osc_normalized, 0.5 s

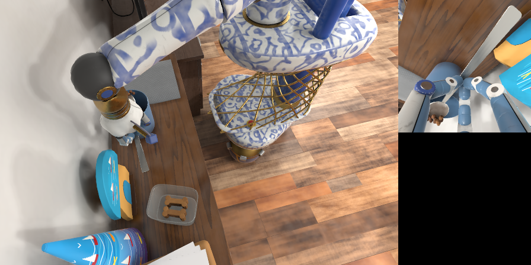R 563 333 137, 6 -19 -98, 99 16 3, 0, tips 0 -12 145, 4 4 146, -6 4 146. Camera 441 669 633, -9 -50 -86, -97 24 -4

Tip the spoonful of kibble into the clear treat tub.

[-0.002, 0.008, 0.048, 0.000, 0.000, 0.000, 0.48, 0.000, 0.000, 0.000, 0.000, 0.000, 0.000, 0.000, 0.000, 0.000]
